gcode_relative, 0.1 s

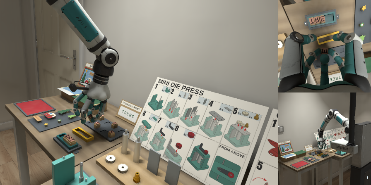R 630 -120 102, -15 14 -98, 90 43 -8, 42, tips 0 -49 146, 47 -15 147, 11 14 149, 12 -17 93, -17 -6 149. Base. Camera 249 -661 425, 74 60 -30, 65 -75 11

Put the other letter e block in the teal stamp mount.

G91 G1 X-11.6 Y4.8 Z0.0 A2.0 B2.1 C-9.8 S27.6
